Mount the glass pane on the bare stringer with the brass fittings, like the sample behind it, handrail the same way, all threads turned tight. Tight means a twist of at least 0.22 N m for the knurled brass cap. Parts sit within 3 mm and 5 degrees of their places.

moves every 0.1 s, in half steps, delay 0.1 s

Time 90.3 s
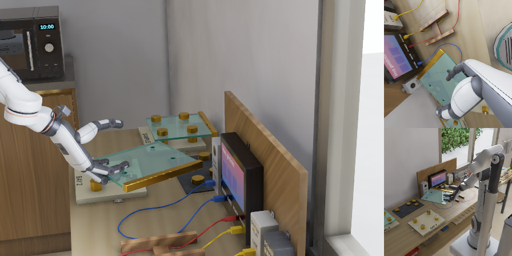C519 R448647648571511570508597476102t521510677i530622678m505646676r481640670l464614656e324545650

R491504539501468494500
R491504539503468493500i495533493
R493502538503466493500
R493502538503466493500
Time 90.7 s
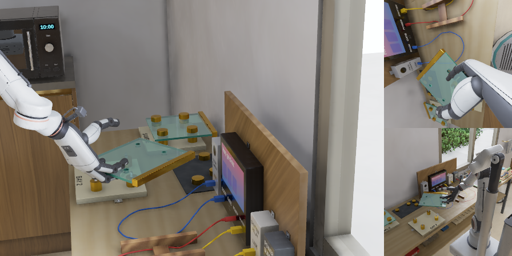C519 R445649657551511585514597479102t521510677i530622678m505646676r481640670l464614656e331547647

R495502538503468493500m505446493
R495502541503468493500i495531492
R497502540504468495500
R497502540504468495500m504446493
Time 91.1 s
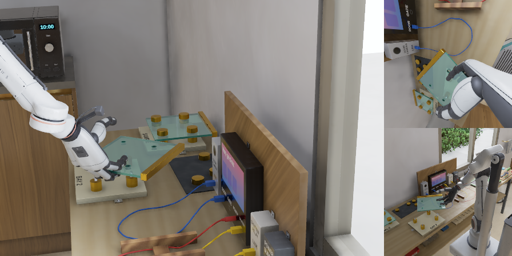C519 R443651666528511595519597483102t521510677i530622678m505646676r481640670l464614656e340550644

R498502542504466495500
R497502544504466495500
R497504544506468494500i495533493
R495506545506470494500
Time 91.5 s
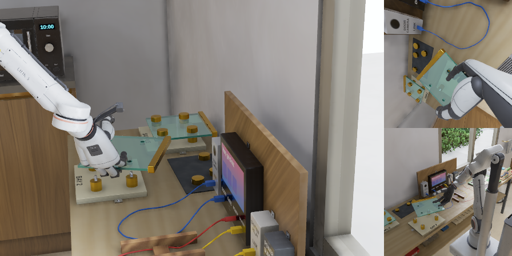C519 R441653676502511599522597489102t521510677i530621678m505646676r481640670l464614656e349554643

R495510545505468497500
R494518544505468497500i495533493
R494524539505470497500
R494530525506482499500
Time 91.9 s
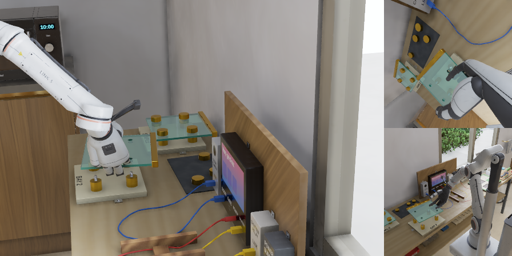C519 R439657686477511597524597494102t521510677i530622678m505646676r481640670l464614656e359560645

R496532509506494499500
R497520502
R497504499
R497494499505502497500
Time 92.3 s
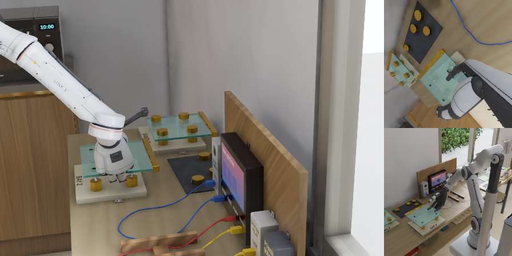C519 R438663688472511595525597496102t521510677i530622678m505646676r481640670l465614656e363562645

hold
hold
hold
hold
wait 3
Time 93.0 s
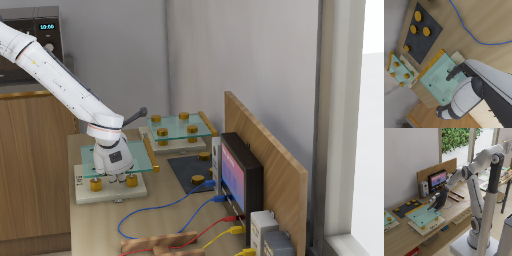C519 R438663688472511595525597496102t521510677i530622678m505646676r481640670l465614656e362562645

hold
hold
Ri495532493
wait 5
Ri495531493
hold
R501500497
R502508496
R502512496
R499510498
R497508499
